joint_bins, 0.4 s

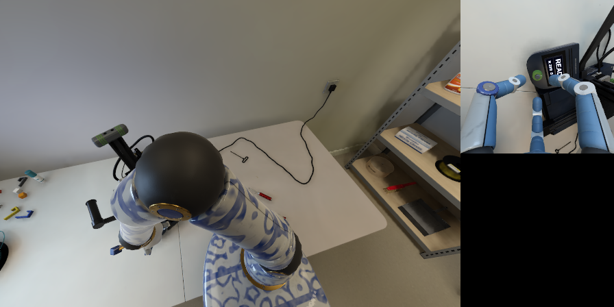R joints -66 24 4 131 -52 17 132, 251 361 851, 28 17 -95, 94 -25 23, 44, tips 0 -30 147, 26 15 147, -26 15 147. Torso joints 510. Base. Camera 13 131 1529, 61 -17 -78, -27 -96 0

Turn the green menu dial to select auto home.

121 131 120 128 119 125 140 80 128 128 128 128 128 128 128 128 128 128 128 128 128
